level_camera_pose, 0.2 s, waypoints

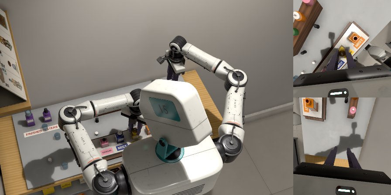R 225 1569 1271, 0 100 0, -35 0 94, 40. L 54 1644 1028, 0 100 0, 92 0 -40, 27. Base. Camera 1728, 5 80 60, 100 -7 0
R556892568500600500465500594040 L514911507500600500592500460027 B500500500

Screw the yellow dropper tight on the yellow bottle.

L514911507500600500592500462017
